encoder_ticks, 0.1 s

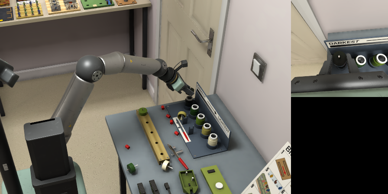R joints 78 26 10 94 -45 24 55, 217 -657 109, 1 -70 -72, -100 0 -1, 36. Torso joints 336. Base. Camera -1084 -27 1241, 74 -24 -63, -30 -95 1
2934,2344,2156,3113,1531,2322,2674,36,336,0,0,2048

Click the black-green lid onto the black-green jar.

2926,2347,2145,3116,1520,2311,2689,32,336,0,0,2048
